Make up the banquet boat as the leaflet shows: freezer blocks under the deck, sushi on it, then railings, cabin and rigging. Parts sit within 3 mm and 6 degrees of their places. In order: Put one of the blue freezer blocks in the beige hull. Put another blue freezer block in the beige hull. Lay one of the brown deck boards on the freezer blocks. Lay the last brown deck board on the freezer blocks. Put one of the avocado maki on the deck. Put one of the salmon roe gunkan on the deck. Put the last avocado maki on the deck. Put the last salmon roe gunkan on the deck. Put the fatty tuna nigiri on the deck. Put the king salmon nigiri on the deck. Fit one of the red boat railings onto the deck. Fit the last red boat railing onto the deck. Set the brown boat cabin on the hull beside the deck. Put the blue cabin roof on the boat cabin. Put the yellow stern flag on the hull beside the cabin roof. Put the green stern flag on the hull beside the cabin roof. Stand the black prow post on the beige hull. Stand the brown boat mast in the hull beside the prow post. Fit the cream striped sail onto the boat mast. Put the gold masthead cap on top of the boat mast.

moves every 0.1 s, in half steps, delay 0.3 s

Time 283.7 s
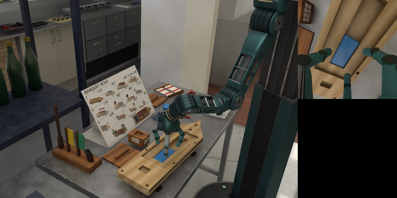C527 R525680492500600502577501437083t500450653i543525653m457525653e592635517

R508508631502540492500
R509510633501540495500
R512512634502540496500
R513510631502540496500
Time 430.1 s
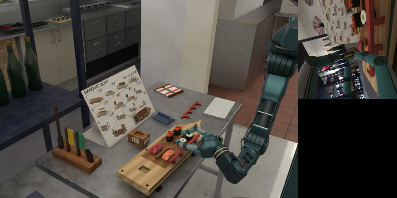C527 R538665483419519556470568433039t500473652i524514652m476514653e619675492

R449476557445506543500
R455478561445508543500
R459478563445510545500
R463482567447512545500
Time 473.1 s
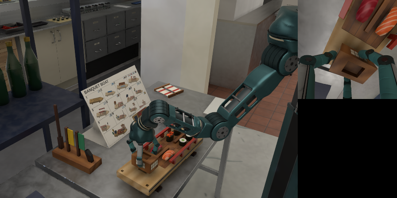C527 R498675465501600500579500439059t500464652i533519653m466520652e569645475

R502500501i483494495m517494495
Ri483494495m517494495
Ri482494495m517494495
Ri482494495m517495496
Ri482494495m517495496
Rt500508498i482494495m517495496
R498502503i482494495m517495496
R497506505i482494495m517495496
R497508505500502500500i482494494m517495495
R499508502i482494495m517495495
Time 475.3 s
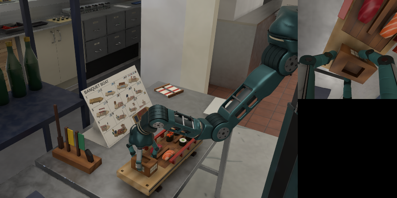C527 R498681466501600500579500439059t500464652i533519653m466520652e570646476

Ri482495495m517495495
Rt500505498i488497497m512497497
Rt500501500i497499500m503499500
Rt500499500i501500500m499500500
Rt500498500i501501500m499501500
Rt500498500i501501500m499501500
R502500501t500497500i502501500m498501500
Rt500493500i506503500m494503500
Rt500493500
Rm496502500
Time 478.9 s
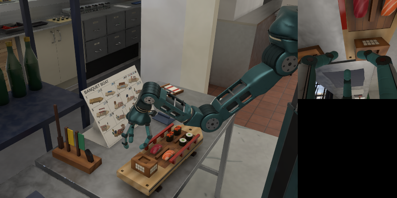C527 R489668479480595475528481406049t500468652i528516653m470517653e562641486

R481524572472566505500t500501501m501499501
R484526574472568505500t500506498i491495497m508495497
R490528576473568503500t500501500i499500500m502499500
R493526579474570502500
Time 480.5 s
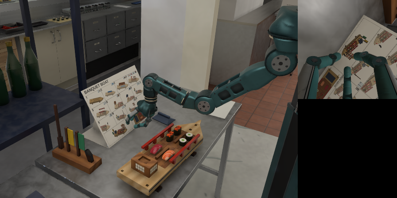C527 R486685546441580514429441539035t500474653i522513653m478513652e567641520

R544498566476572493500
R546496560474572492500
R551492556473570490500
R556488552471568492500
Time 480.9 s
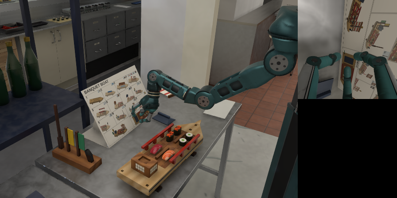C527 R494687563456585528461453579035t500474653i522513653m478513652e569639527

R561484545470568491500
R564482538469566488500
R565480533468564487500
R564484531468560487500
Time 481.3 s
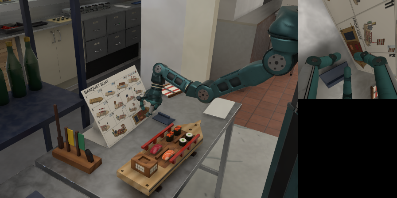C527 R506685575477593528506473596035t500474653i522513653m478513652e572636536

R556494525471552489500
R542504517479540492500
R523510509488522496500
R508514503
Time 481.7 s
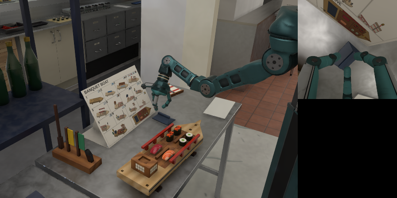C527 R520682582496599510550493586035t500474653i522513653m478513652e577634544

R500512500
hold
hold
hold
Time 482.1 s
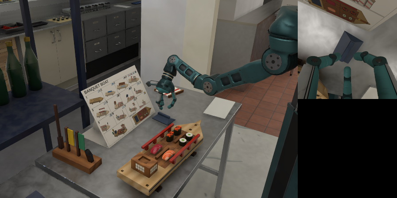C527 R526683584500600500566500575035t500474653i522513653m478513652e580634548

R503508500
R503520500
R503530500
R504534498
R503536500
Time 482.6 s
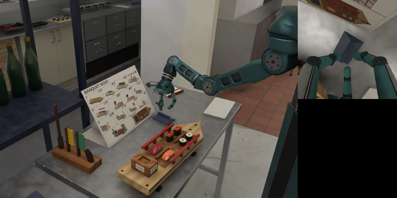C527 R526685584500600500565500576035t500474653i522513653m478513652e580634547

R502532501
R502524501
R500518500
R500514500
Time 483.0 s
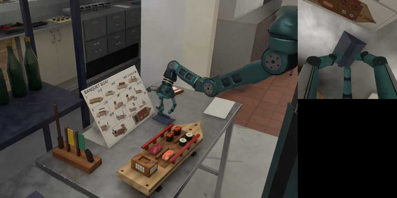C527 R527692584500600500565500576035t500474653i522513653m478513652e581635547

R500506500500498500500
R500502500
hold
hold
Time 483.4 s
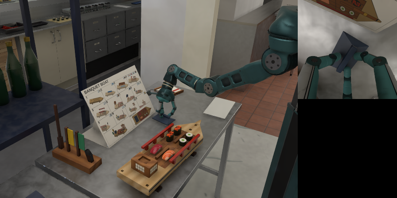C527 R527696584500600500565500576035t500474653i522513653m478513652e581635547

Rt500506500i495497500m505497500
Rt500511500i490495500m509495500
Rt500512500i490494500m510494500
Rt500504498i494497498m505497498
Rt500510494i488493492m511494493
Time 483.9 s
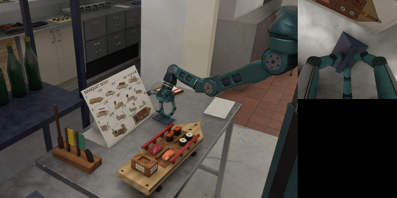C527 R527696585500600500565500576031t500477653i521512653m479512652e581635547

Rt500516490i481489487m517490487
R498496499t500517491m517490489
R500482500t500519491i486492492
R492464487501498498500i487492491m513492492
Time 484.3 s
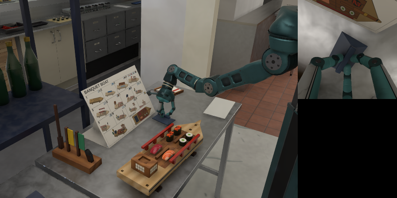C527 R527697584500600500565500576016t500481652i512507650m487507650e581635547

R478450462503496492500i487493492
R458444434505494489500
R444444409506490487500
R440448394506490487500
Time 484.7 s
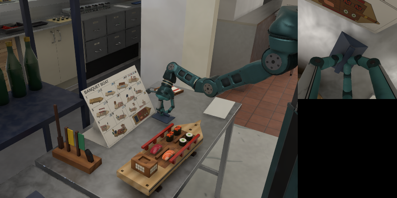C527 R526691582501600501564499577009t500479653i508504648m492504647e580635546

R441452390506492492500
R444456385505494496500
R449460381506494499500
R456464378504494501500
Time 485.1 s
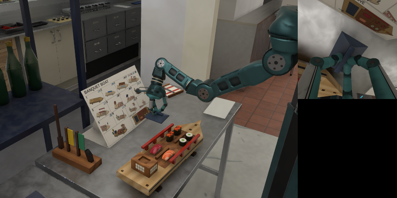C527 R514680562510599506558489581009t500479653i507504648m492504647e572636536

R460468376502494501500
R467470374500494503500
R475472372
R486474370498498503500
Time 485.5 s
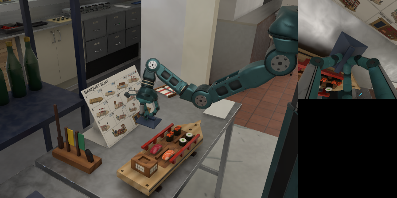C527 R504671536510599511555486583009t500479653i507504648m492504647e564637523

R492476369497498505500
R497478368497498505500
R505482369494502505500
R509486369491508506500
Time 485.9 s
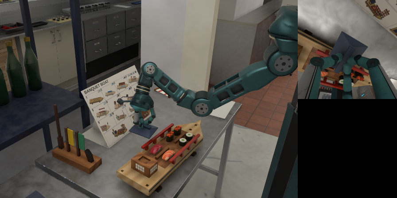C527 R499665508507599511553487584009t500479653i507504648m492504647e560638508

R512490369490512507500
R512498389490512507500
R511510425491508506500
R506516460493504503500
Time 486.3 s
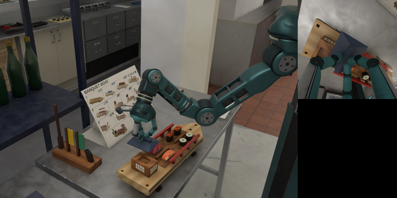C527 R500662479503600506556493583009t500479653i507504648m492504647e561641494

R503516485
R501510498
R499504502
hold
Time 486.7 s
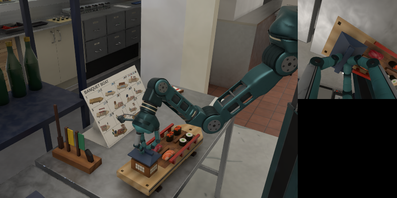C527 R502664464500600501560499580009t500479653i507504648m493504647e565644486

hold
hold
R500502503497502500500
R501506506493502503500
R501508508489500505500
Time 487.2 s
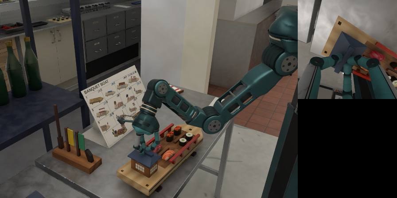C527 R501665464500600501560499580009t500479653i507504648m493504647e566644486

R503506507490500503500
R502506504
R500506500
R500506500
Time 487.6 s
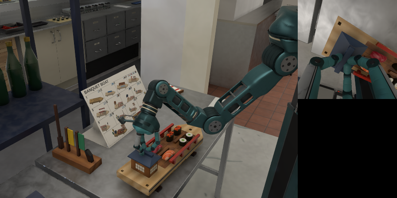C527 R502666465499600496561504579009t500479653i507504648m493504647e567646488

R500508500
R500508500
R500508500
R500508500
